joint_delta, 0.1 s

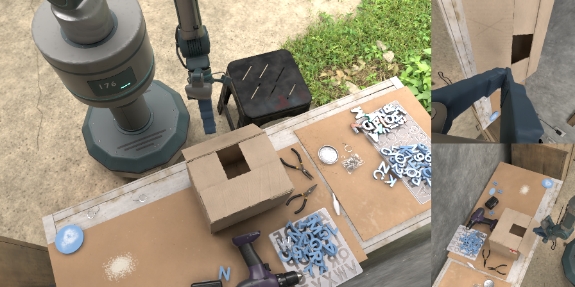R joints -43 39 136 58 -41 94, 465 216 203, 69 -12 -72, 66 -30 69, 0. Torso joints 85. Camera 863 62 1065, -37 16 -91, 40 92 0

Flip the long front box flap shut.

R404577516523369555500
